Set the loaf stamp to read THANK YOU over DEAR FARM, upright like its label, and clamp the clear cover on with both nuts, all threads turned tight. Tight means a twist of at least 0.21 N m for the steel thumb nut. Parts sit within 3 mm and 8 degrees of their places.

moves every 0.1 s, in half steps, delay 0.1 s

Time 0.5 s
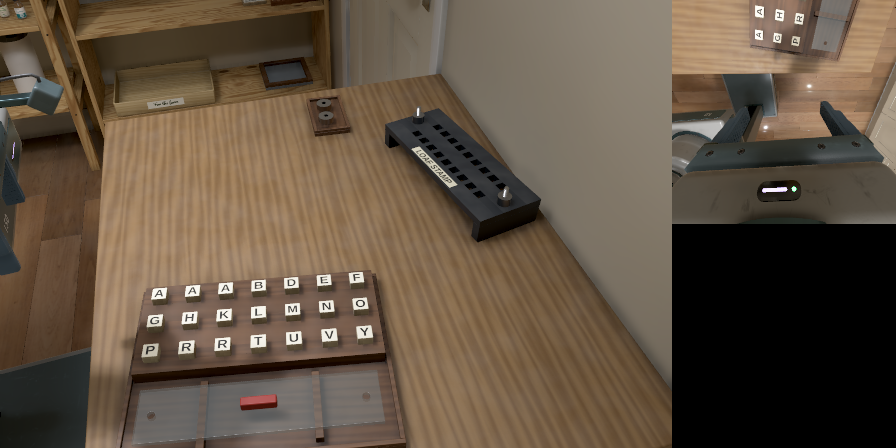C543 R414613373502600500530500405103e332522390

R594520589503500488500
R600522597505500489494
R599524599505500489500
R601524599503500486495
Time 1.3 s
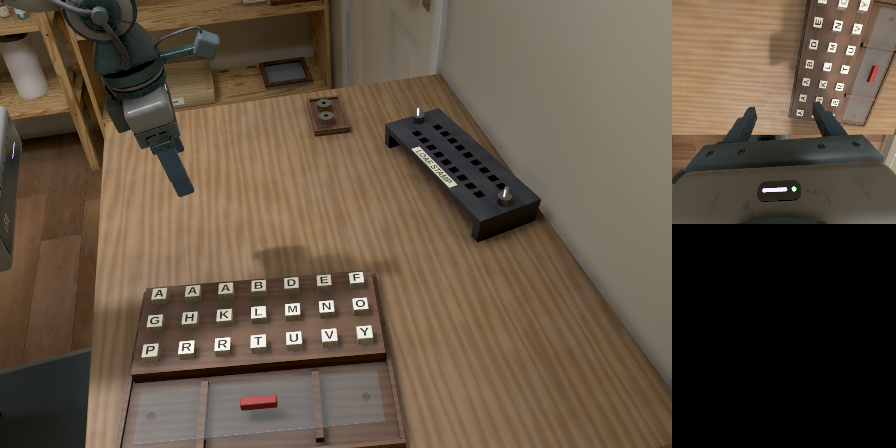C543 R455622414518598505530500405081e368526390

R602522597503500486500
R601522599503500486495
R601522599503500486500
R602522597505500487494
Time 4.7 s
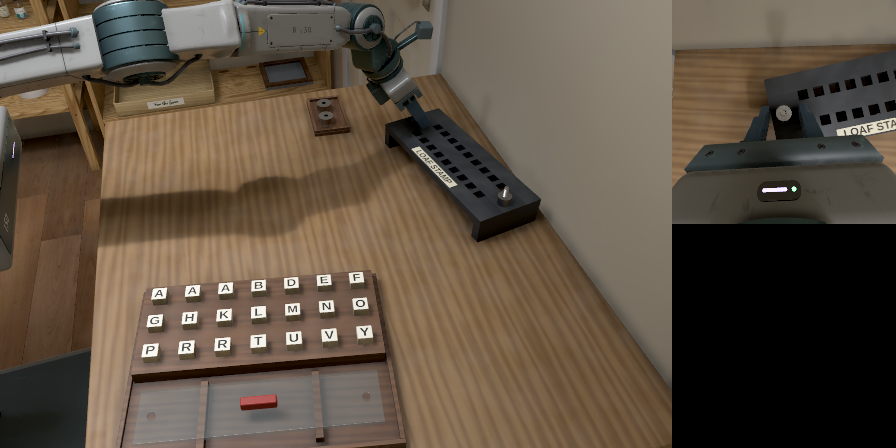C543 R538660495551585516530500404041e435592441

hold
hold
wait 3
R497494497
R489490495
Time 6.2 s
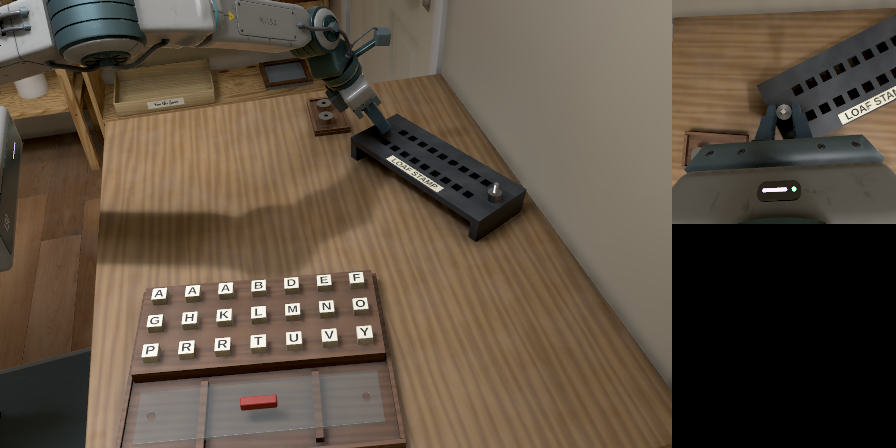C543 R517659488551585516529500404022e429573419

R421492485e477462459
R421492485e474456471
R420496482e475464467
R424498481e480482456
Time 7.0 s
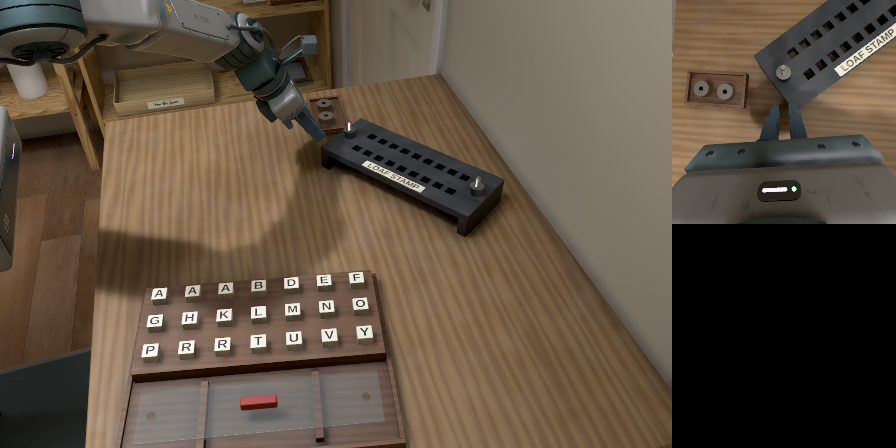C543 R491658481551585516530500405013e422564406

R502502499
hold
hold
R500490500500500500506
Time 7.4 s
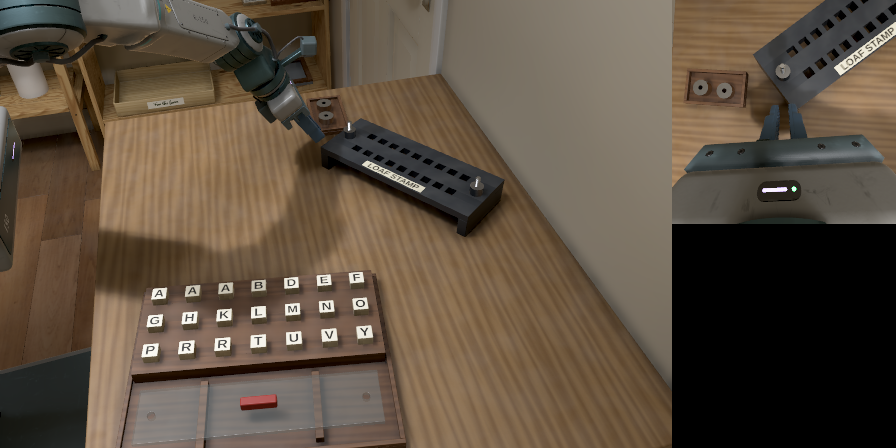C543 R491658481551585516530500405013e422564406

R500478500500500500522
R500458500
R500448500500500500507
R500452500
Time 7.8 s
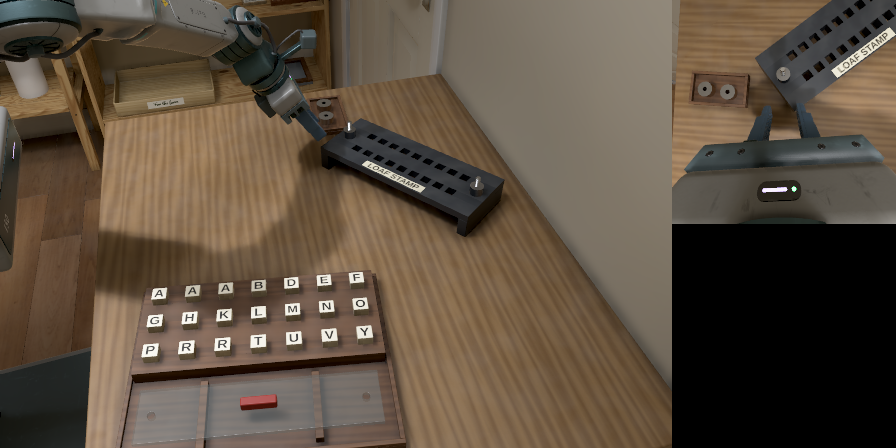C543 R491652481551585516530500405042e419560405

R500468500
R500484500
hold
hold
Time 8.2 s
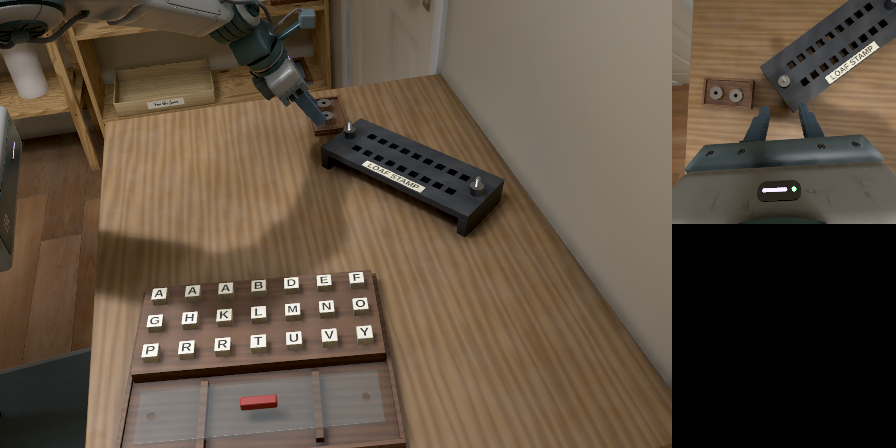C543 R491647481551585516530500405042e418558405

hold
R500484500
R504470501499500504500
R526472504492502523500
R543488509485502544500
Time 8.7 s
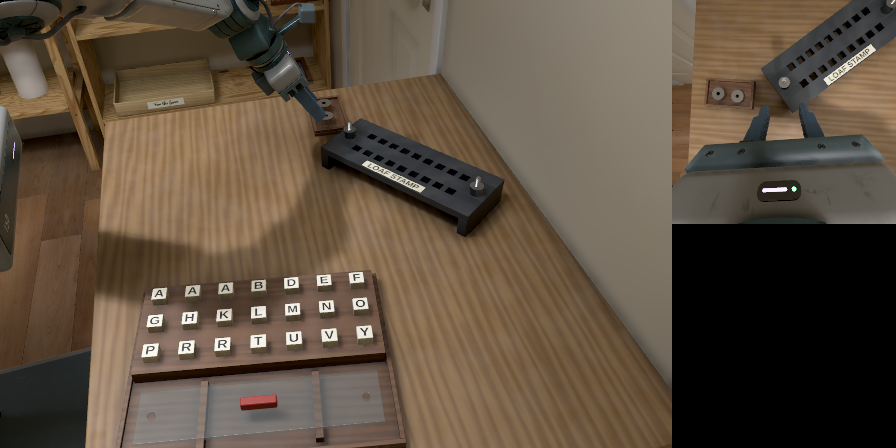C543 R491644481550585516530500405042e417557405

R548506514483500551500
R538512513486500548500
R533510510488500542500
R535508509488500540500
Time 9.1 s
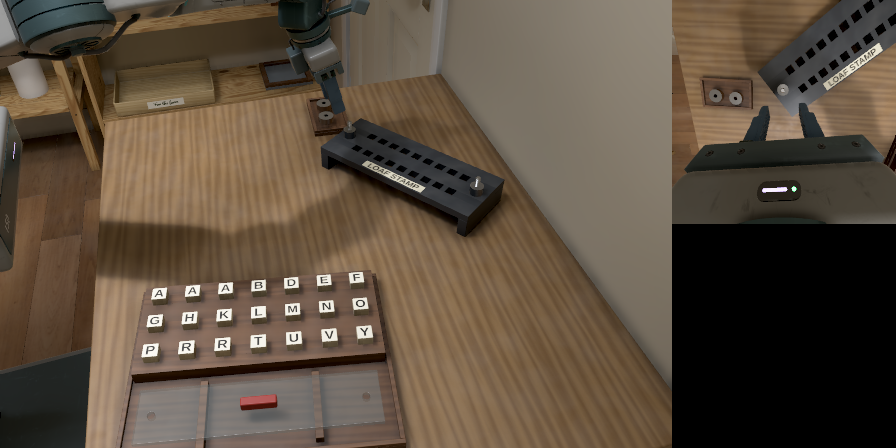C543 R500644483517598506529500404042e429573421

R527518507490500531500
R517530504
R509526498
R505512497
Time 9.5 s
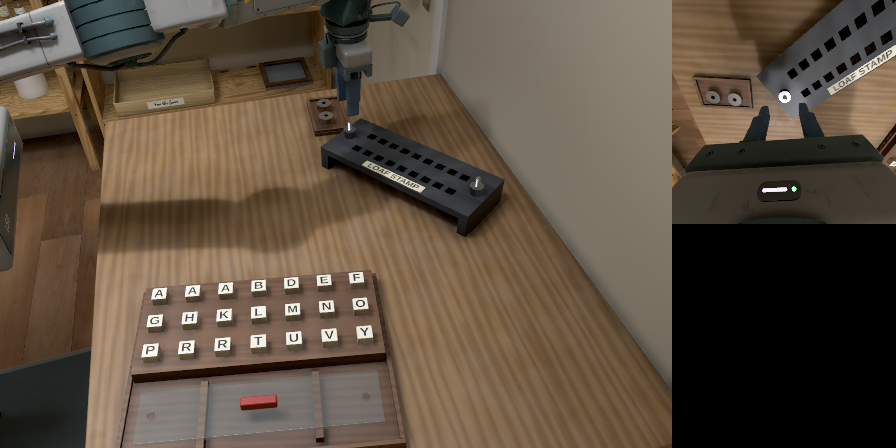C543 R504647485499600500530501405042e433582433

hold
hold
hold
R500512500
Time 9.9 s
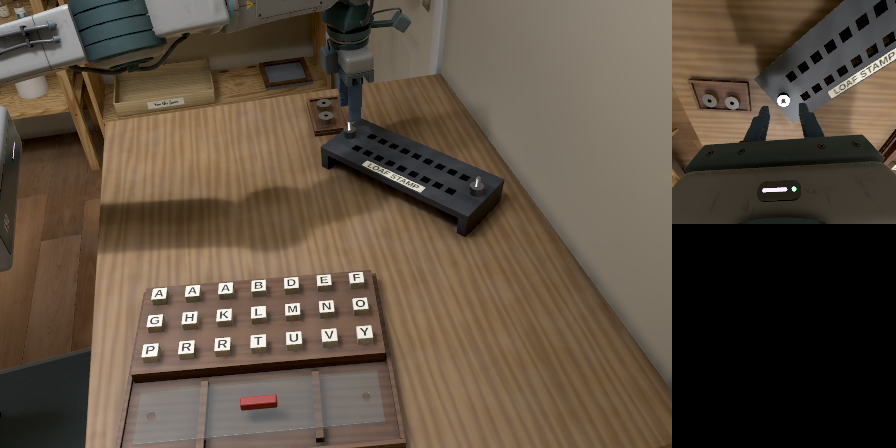C543 R505649484500600500530500404042e433583433

R500526502
R498544501
R498550500
R498546500
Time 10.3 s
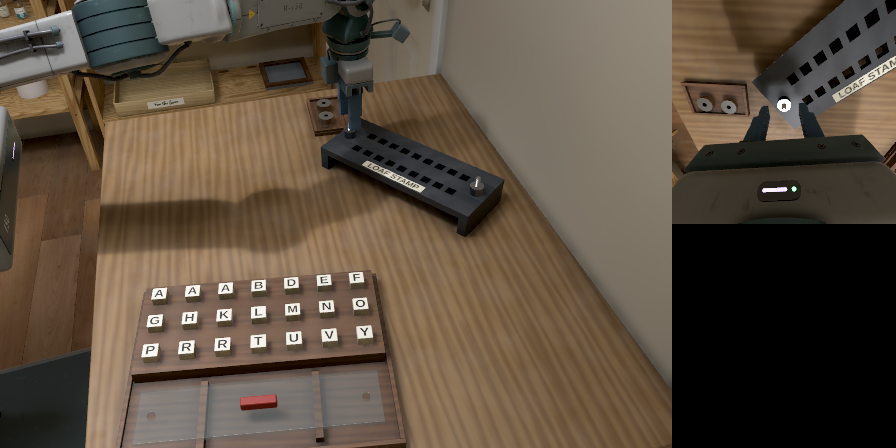C543 R505655485500600500529500404042e434585433

R500534500
R500520500
hold
hold
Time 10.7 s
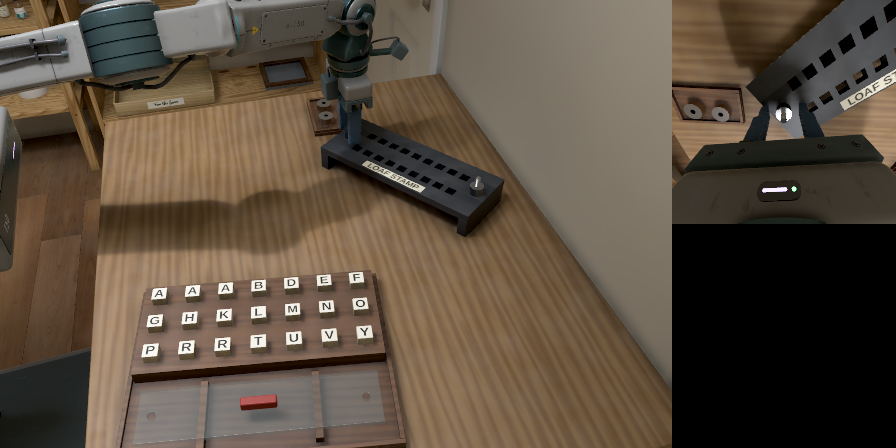C543 R505661484500600500530500404042e434589433

R500498502500500500471
hold
hold
hold
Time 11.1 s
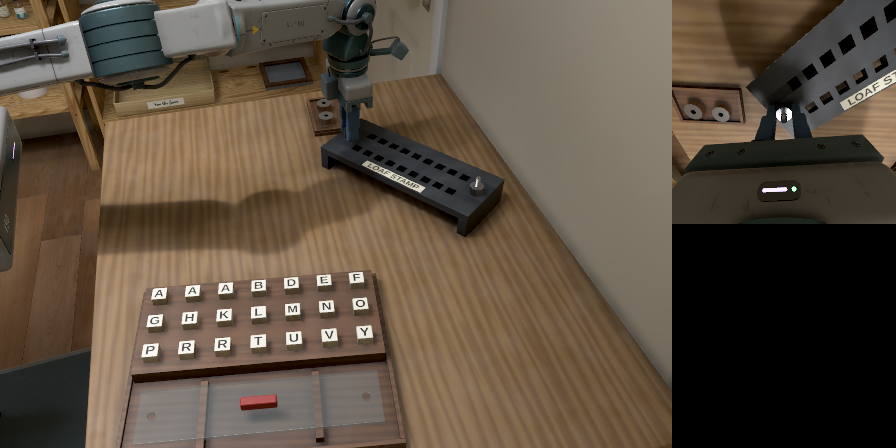C543 R505661485500600500530500404022e434589433

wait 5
R500498502
hold
hold
R496492501
R490488500
R475486494
R455486491
R438490485
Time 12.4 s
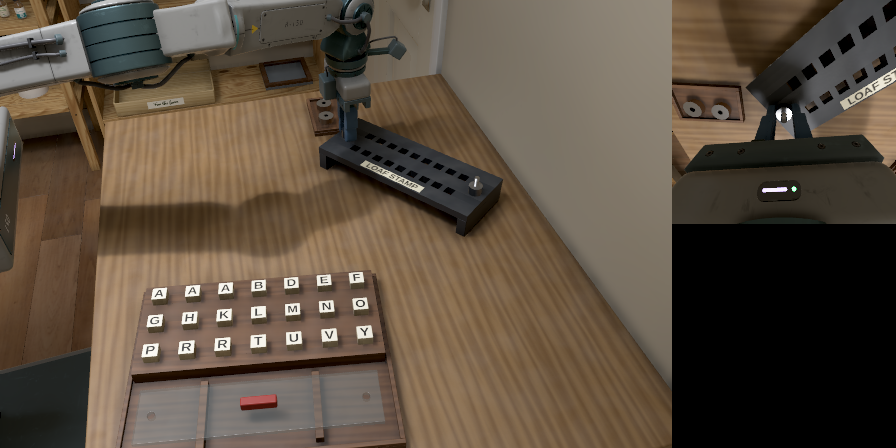C543 R502661484500600500530500405022e433585428

R430490485
R434492484
R443494488
R461498492
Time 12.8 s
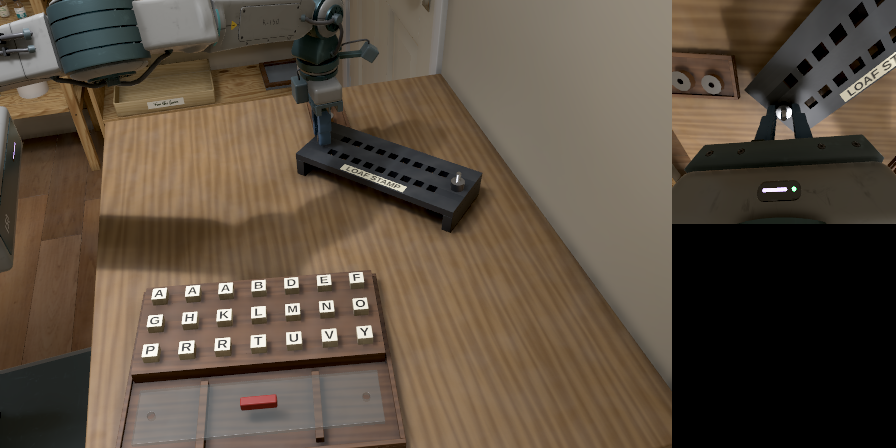C543 R491660481501600500530500405022e431579419

R476504498
R486504499
hold
hold
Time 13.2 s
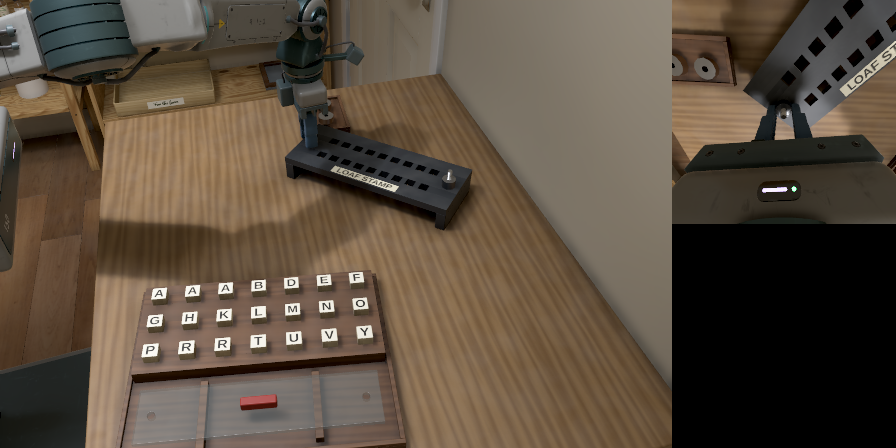C543 R487660479501600500529500404022e430577416

hold
R494504501499500504516
hold
hold
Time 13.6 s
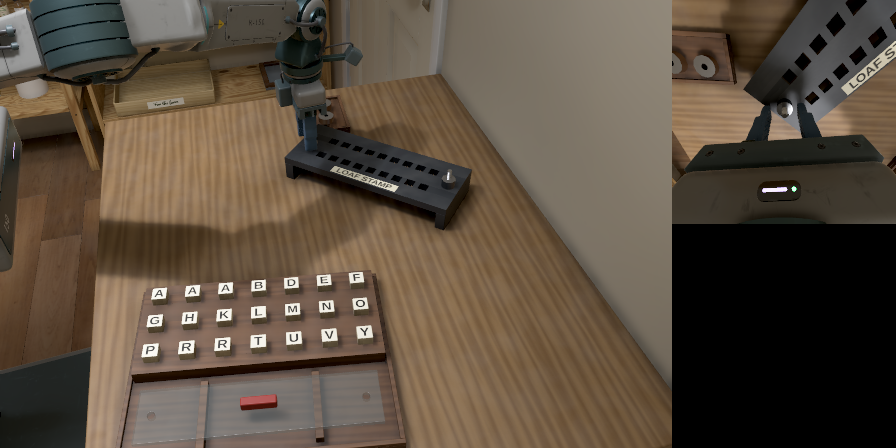C543 R486661480500600500529500404037e430577416

hold
R500490498
R500474498
R515452491501502494500
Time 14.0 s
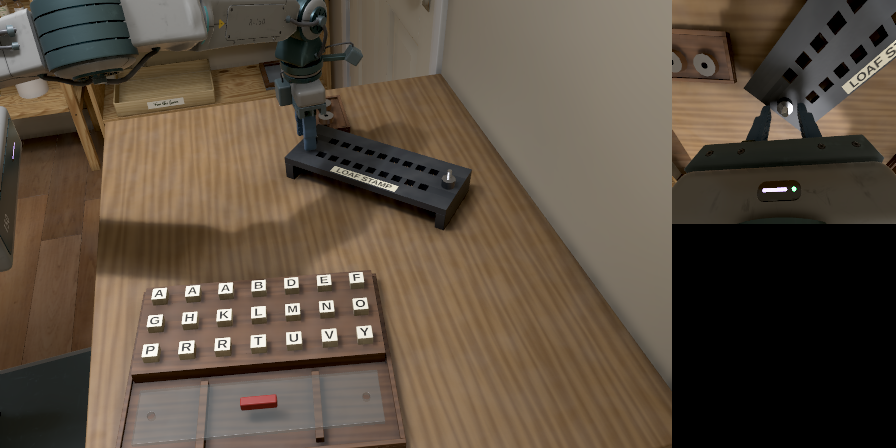C543 R486660480500600500529500404037e430577416

R540436481503504486500
R571442464503508480500
R598468446504512474500
R615492435505512472503
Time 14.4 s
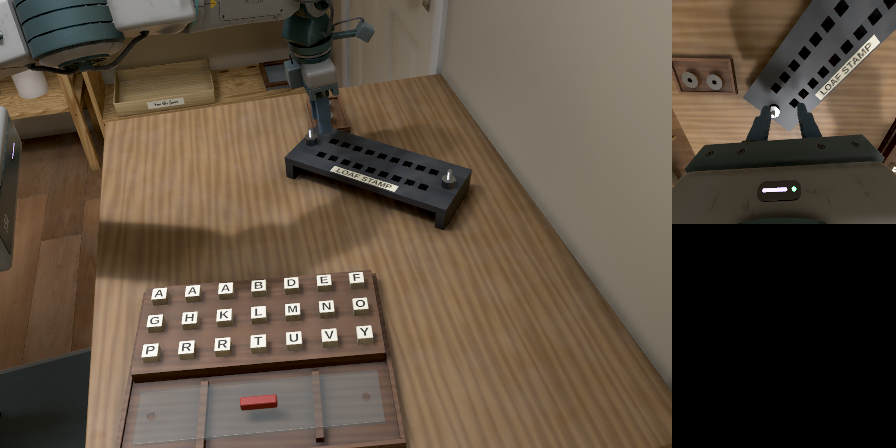C543 R496649475510599501525499403037e427572414

R621500433505512470500
R621500435505512470500
R621498435506514468500
R619498435505514470500
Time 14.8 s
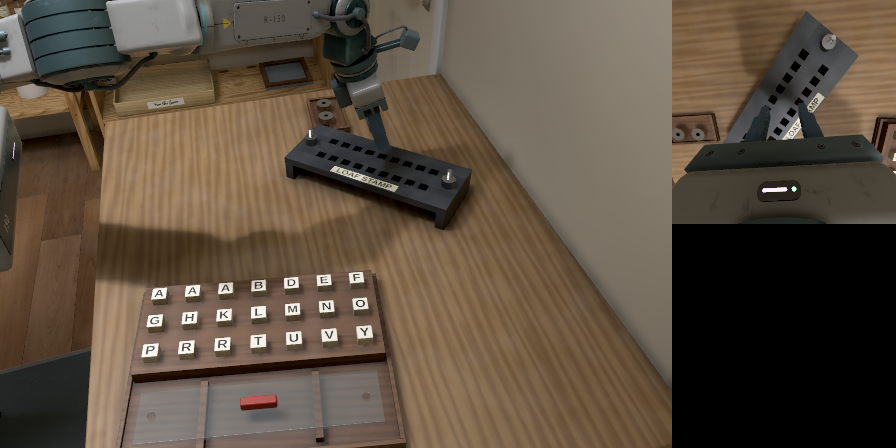C543 R523648460532595504515499401040e429579412

R617498436505512470500
R599498448504510474500
R573498462503508480500
R542498479501504488500
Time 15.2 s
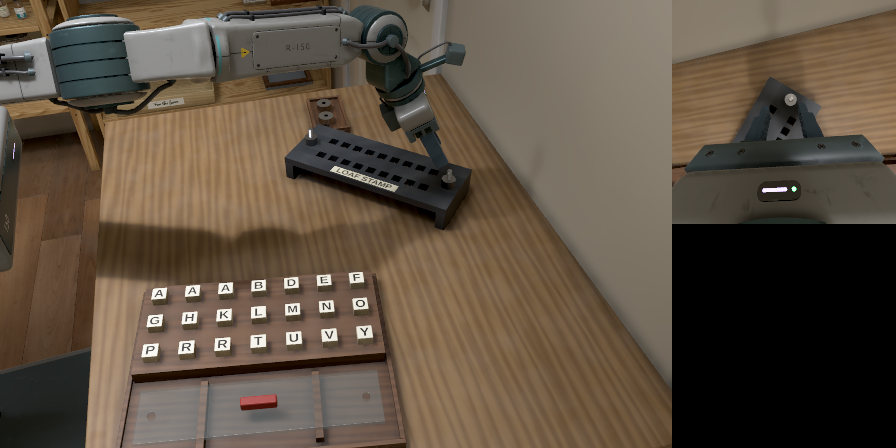C543 R543647449548588504507500400040e432587416

R518500492
hold
hold
hold
R500512502
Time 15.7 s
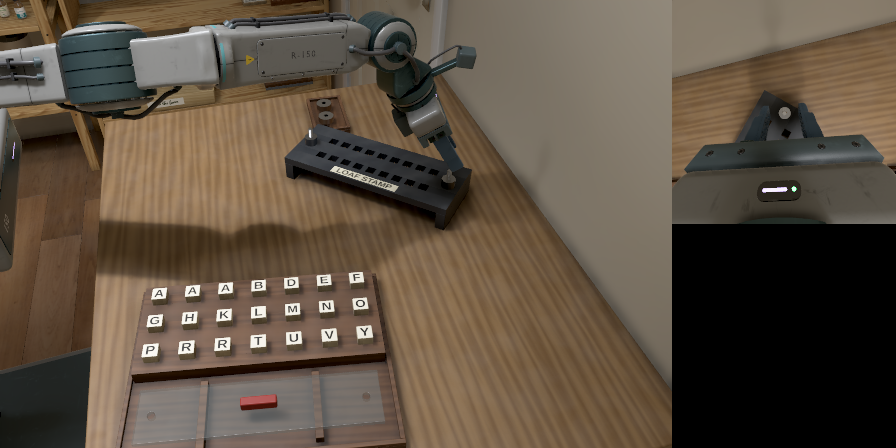C543 R545648448550587503507500400040e433589417

R500528502
R500544502
R500550500
R500546500
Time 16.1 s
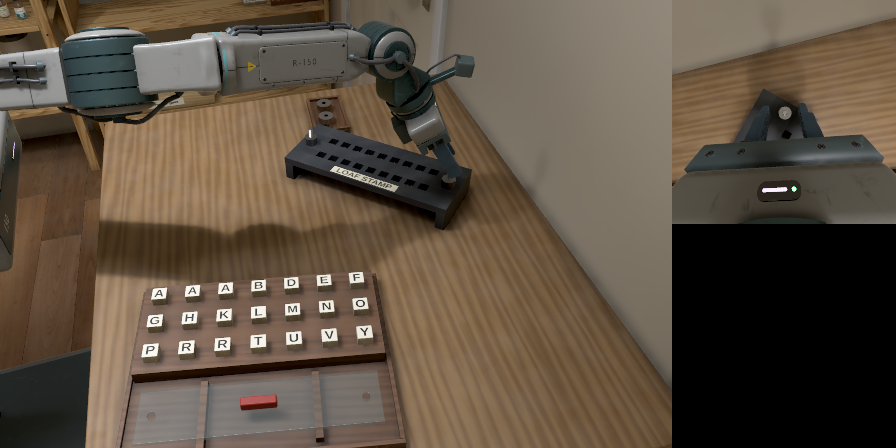C543 R545654448550587503507500400040e433592417

R500536500
R500520500
hold
hold
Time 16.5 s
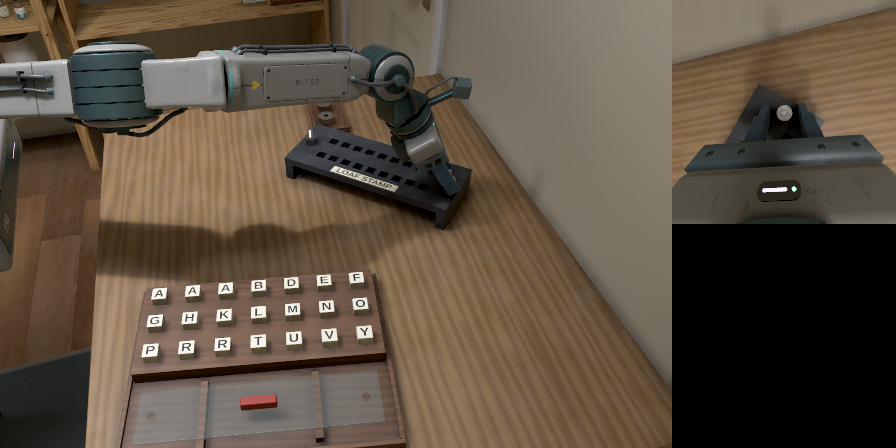C543 R545660448550587503507500400040e434595417

R500500500500500500472
hold
hold
hold
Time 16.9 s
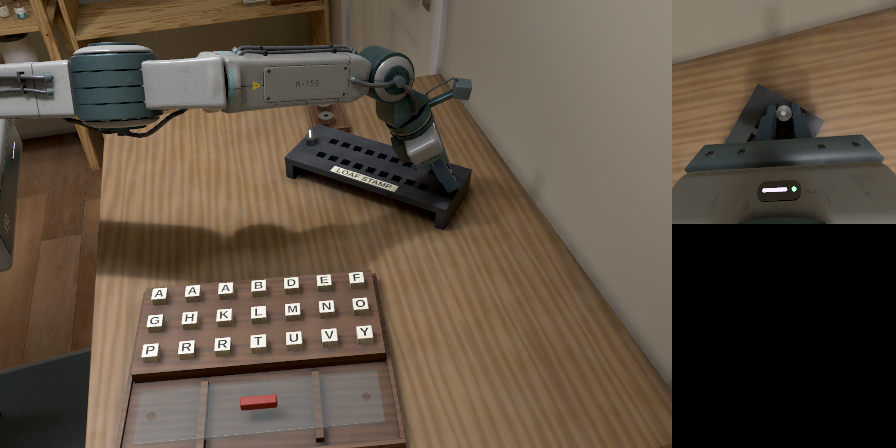C543 R545660448550587503507500400022e434595417

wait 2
R495494497
R488488491
R471488476
R456488462
R442492453
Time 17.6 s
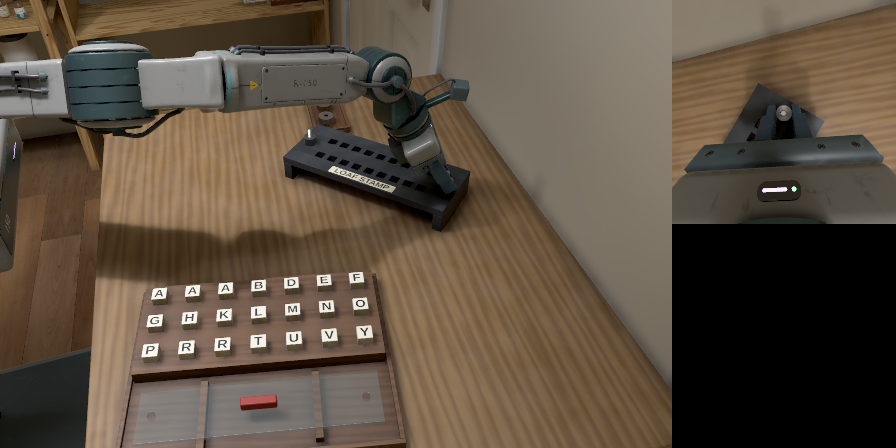C543 R543659446550587503506500400022e433592413

R434492449
R432492450
R434494451
R436494451
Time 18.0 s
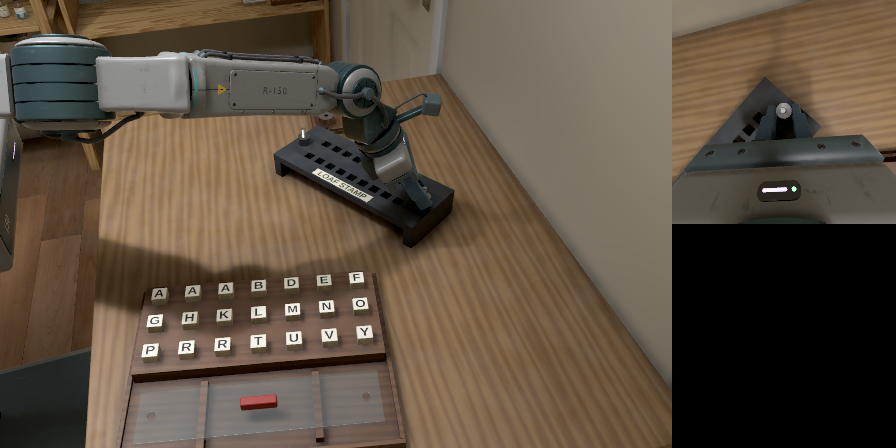C543 R530659434550587503506500400022e424581394

R436494449
R441494448
R446496452
R463498466
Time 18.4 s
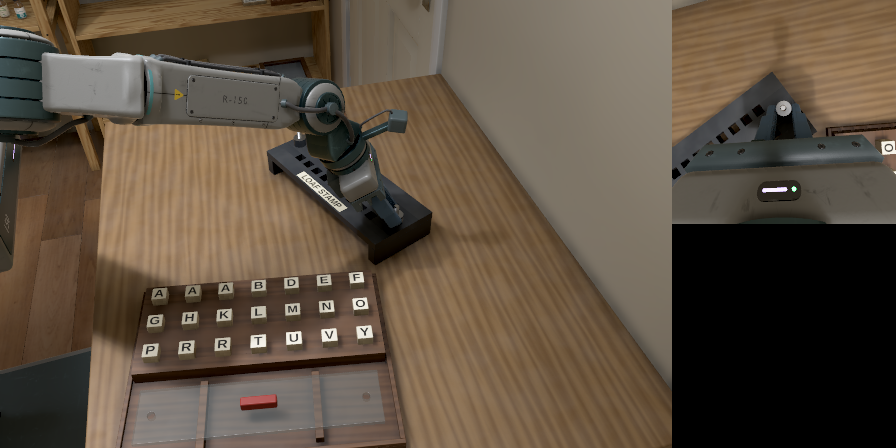C543 R519659425550587503507500400022e417575386

R479502478
R492502490
hold
R497502495
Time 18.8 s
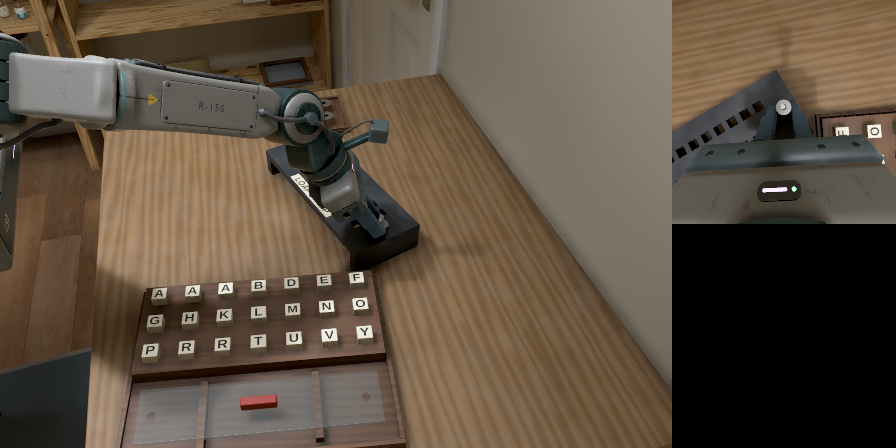C543 R514659421550586504507500400022e413573382

hold
hold
R499506496500500500516
hold
hold
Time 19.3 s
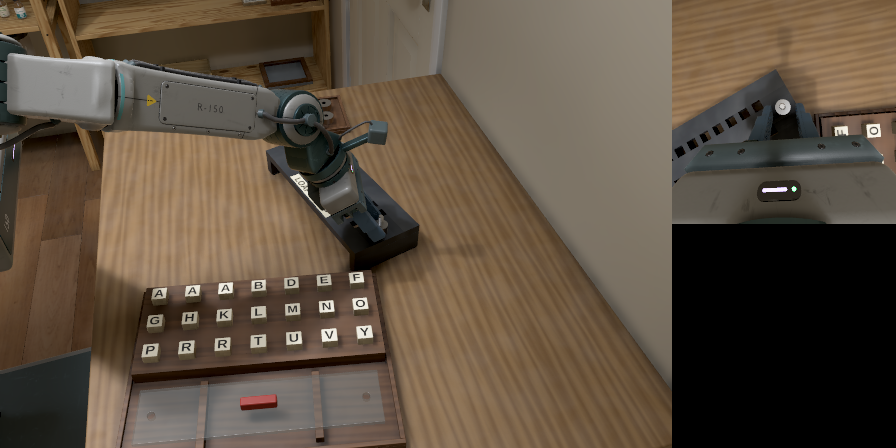C543 R514660420550586504507500400037e413573381

hold
R500490500
R500472502
R491456485499500506500
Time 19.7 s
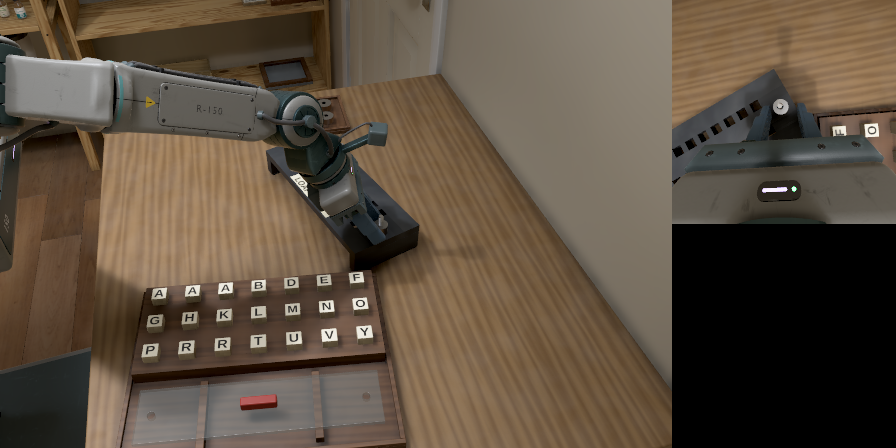C543 R514658420550586504507500400037e412572381

R472448456498500518500
R452456420497500528497
R437478396498500533500
R430498384498500534500
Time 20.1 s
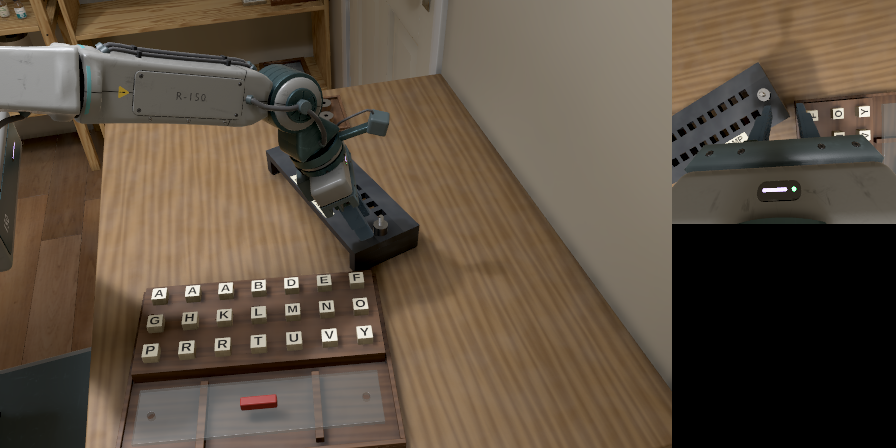C543 R507650410538592502507500400034e408569377

R427506379497500536500
R426510381499500537496
R427520385497500536500
R439524403498500533500
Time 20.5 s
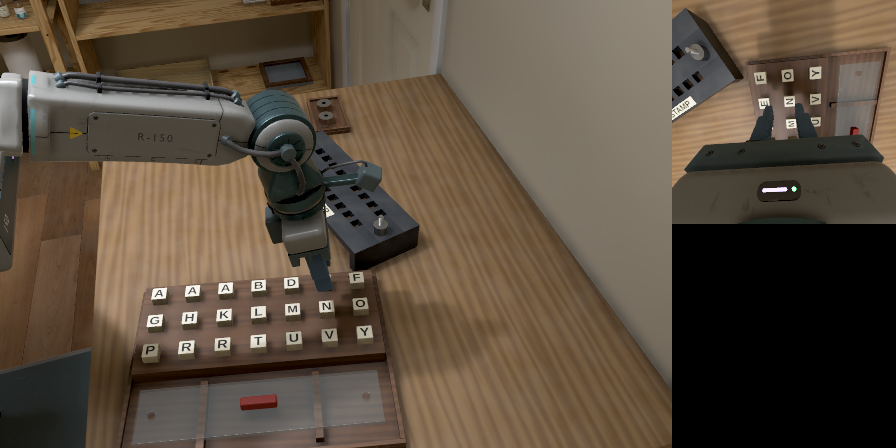C543 R491652383511599501507500400030e400572367

R457522432498498524500
R475514461499498514500
hold
hold
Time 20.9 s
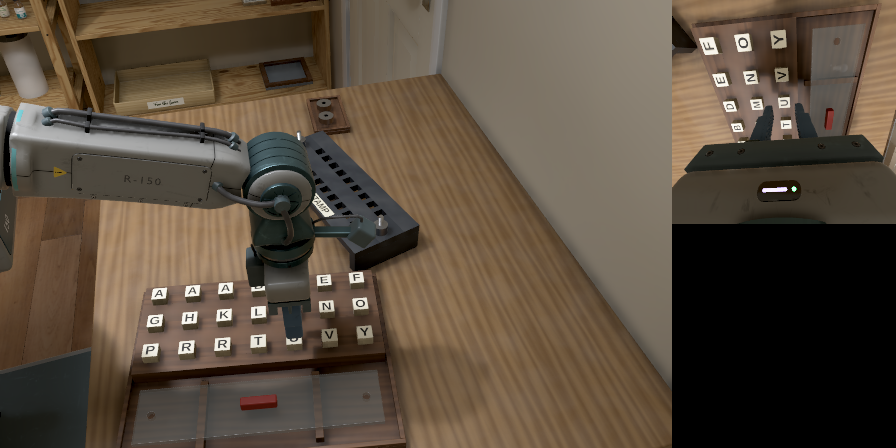C543 R485655373500600500508500400030e399575365

hold
hold
R500500500
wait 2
R500502498
hold
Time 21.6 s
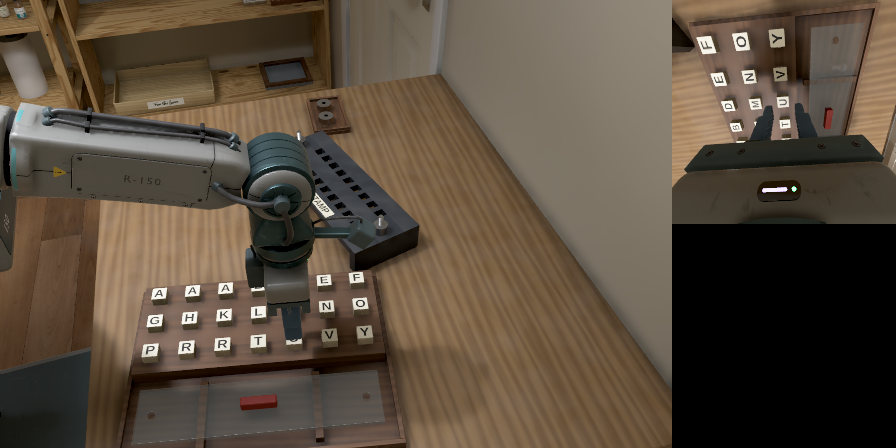C543 R485655373500600500508500400030e400575366

hold
hold
hold
Re506478516
Re511460530
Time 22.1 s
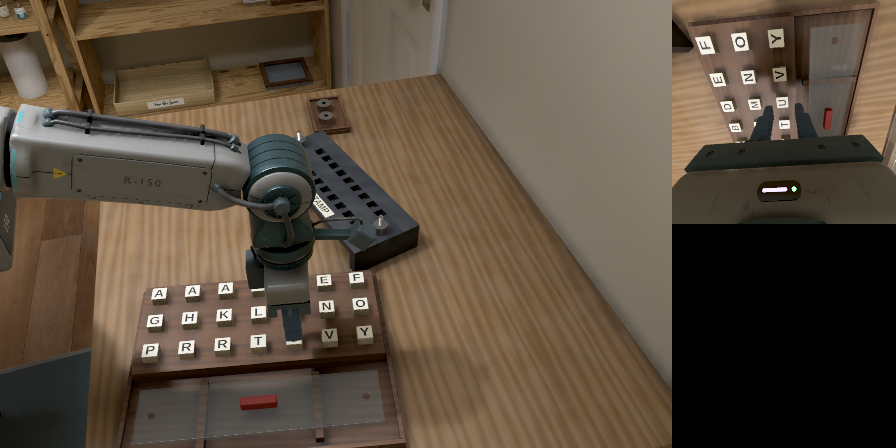C543 R485655372500600500508500400030e400575365

Re513452538
Re513458538
R498500500e515462539
Re515464541
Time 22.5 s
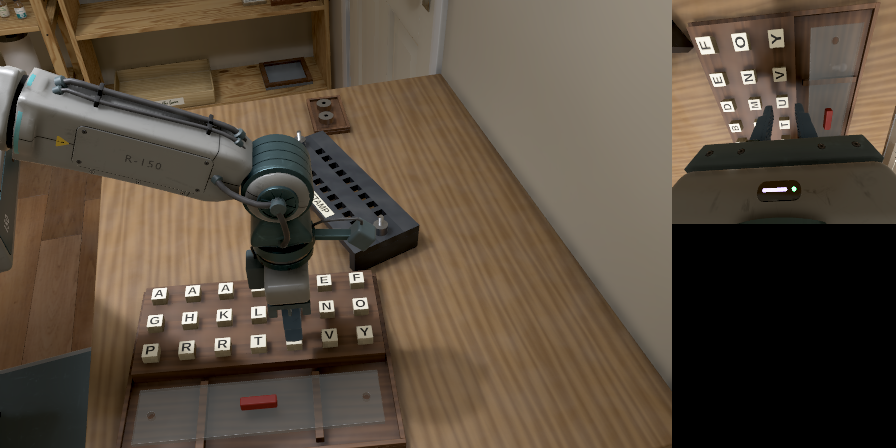C543 R485655373500600500508500400030e402565374

Re515468541
R500500500500502500500
hold
hold
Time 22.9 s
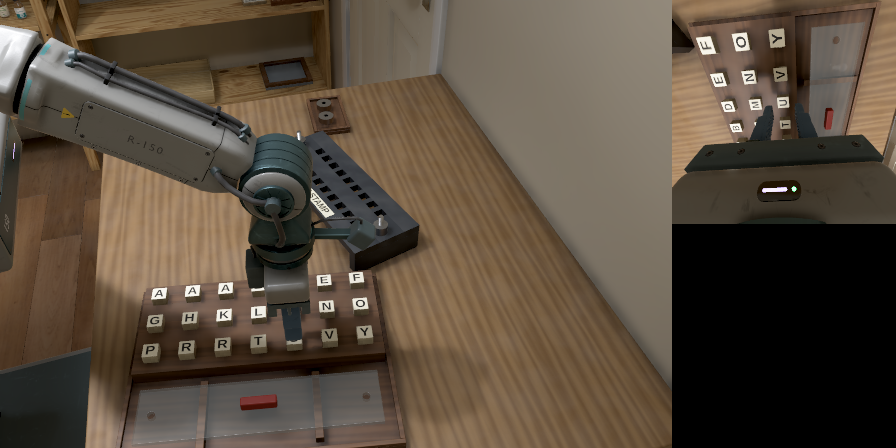C543 R485655373500600500508500400030e404561379

hold
hold
R500508500
R500520500
R498538501e504524484
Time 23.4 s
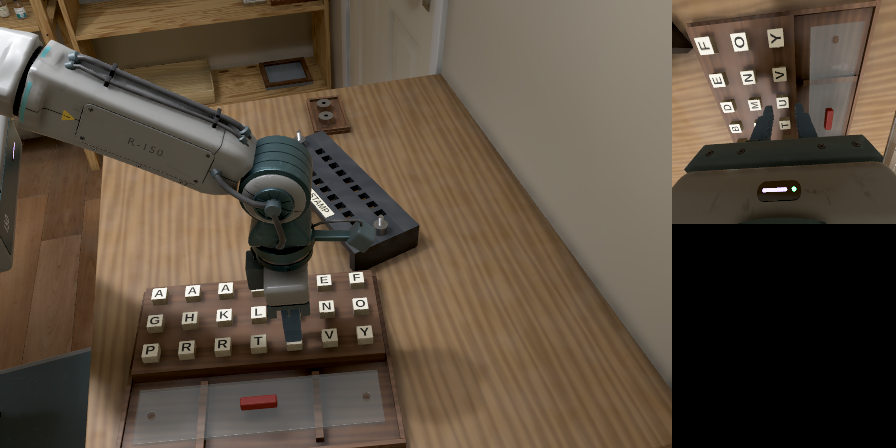C543 R485657373500600500507500400030e405562379

R497548503500498500500e504534476
R498544501e501532478
R501530502e502526484
hold
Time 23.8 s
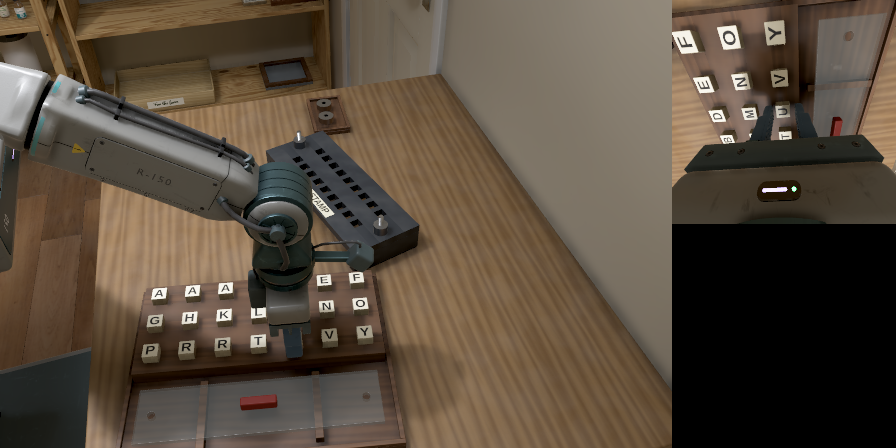C543 R485665373500600500508500400030e405568375

R500504500
hold
R500500500500500500481
hold
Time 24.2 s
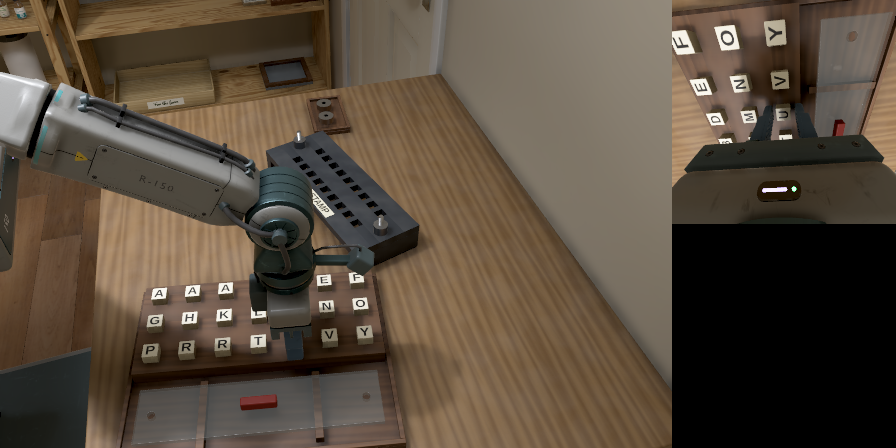C543 R485665373500600500508500400022e405568375

hold
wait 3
R500482500500500500490e493498494
R500460502e486494488
R504426507500508500500e481488487
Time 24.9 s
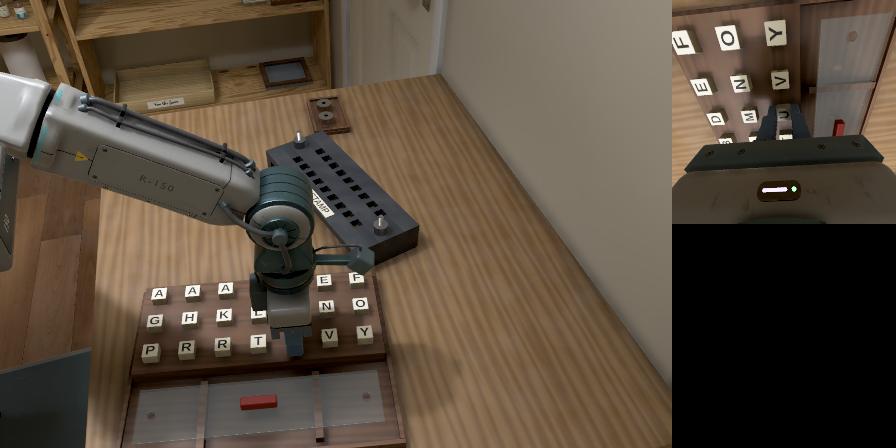C543 R485663373500600500508500400019e404568373

R512406519498516500500e485476501
R529418550498534500500e508484518
R545448585500548500500
R558480607502556500500
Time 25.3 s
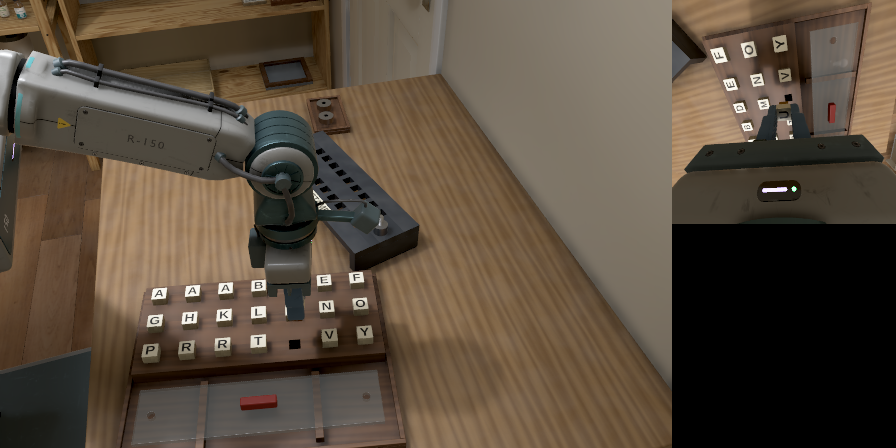C543 R487648377500600499496499400019e403565374

R561494612500556500500
R561500614500558500500e562528565
R561500614500558500500e558534566
R561502612500558500500e559534578
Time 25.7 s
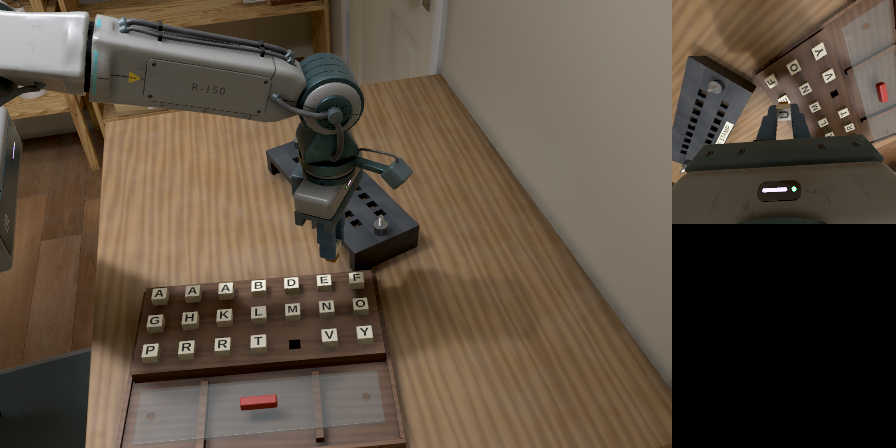C543 R501646403500600500453500412019e417569390

R561502612500556500500e557538586
R558506609498556500500e555548588
R552514597499552498500
R536526564500540498500
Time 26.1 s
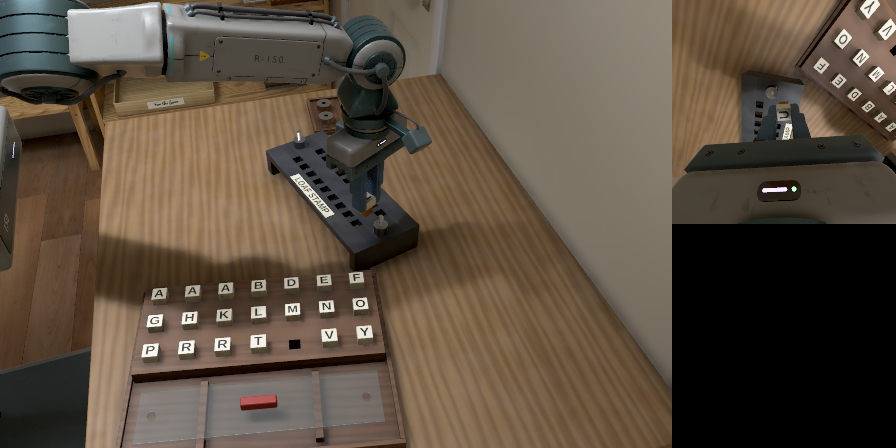C543 R511646423499600500426499433019e426576404

R517532531500526498500
R505524505500514500500
hold
R500500502
